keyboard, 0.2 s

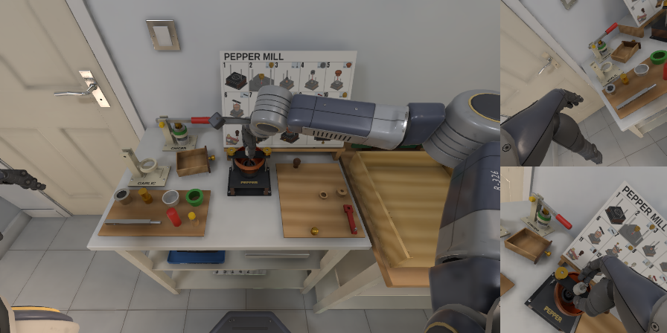R -1 422 437, -5 100 1, -14 -1 99, 30, tips 15 24 124, 24 69 126, 7 69 125, -10 41 61, -22 39 56. L -477 382 218, 0 100 0, 0 0 -100, 96, tips 15 12 123, 21 -106 124, 4 -106 125, -13 -107 122, -28 -104 102. Base. Head 0 49. Camera 579, 0 75 66, 100 0 0

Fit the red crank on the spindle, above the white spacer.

R> r9 ring 0 0 2 little 0 0 1
